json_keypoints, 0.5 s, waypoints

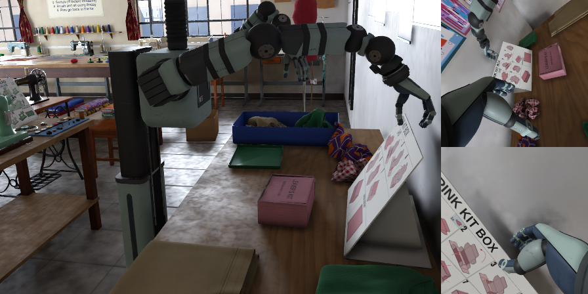R 717 -144 289, -5 -1 -100, 100 2 -5, 38, tips 12 14 104, 17 64 105, 4 65 105, -11 65 102. L 388 231 349, 1 0 -100, -61 79 -1, 81, tips 12 11 103, 18 -88 105, 3 -90 106, -11 -90 102. Base. Camera 512 -1315 577, -24 93 -29, 97 23 -4
{"right": {"points": [722.9, -143.4, 408.7, 688.5, -144.9, 290.1, 746.4, -143.7, 287.5], "thumb": [12.4, 14.0, 104.5], "index": [17.3, 64.5, 105.4], "middle": [3.7, 64.7, 105.0], "ring": [-10.7, 65.5, 101.9]}, "left": {"points": [387.4, 230.7, 469.0, 357.6, 270.5, 348.7, 419.4, 191.1, 349.2], "thumb": [12.4, 10.8, 103.1], "index": [17.7, -88.3, 104.5], "middle": [3.0, -89.6, 105.5], "ring": [-10.5, -90.2, 102.0]}, "base": [0.0, 0.0, 0.000]}

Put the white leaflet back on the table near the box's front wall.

{"right": {"points": [720.0, -143.9, 367.9, 685.4, -145.6, 251.3, 725.3, -144.7, 246.3], "thumb": [12.5, 21.4, 104.5], "index": [17.3, 53.4, 105.4], "middle": [3.7, 55.0, 105.1], "ring": [-10.6, 55.8, 101.9]}, "left": {"points": [388.7, 229.8, 468.4, 358.8, 269.9, 348.4, 419.6, 190.5, 348.4], "thumb": [12.6, 10.2, 103.5], "index": [17.7, -89.0, 104.2], "middle": [3.0, -89.5, 105.5], "ring": [-10.4, -89.0, 102.6]}, "base": [0.6, 0.0, 0.000]}
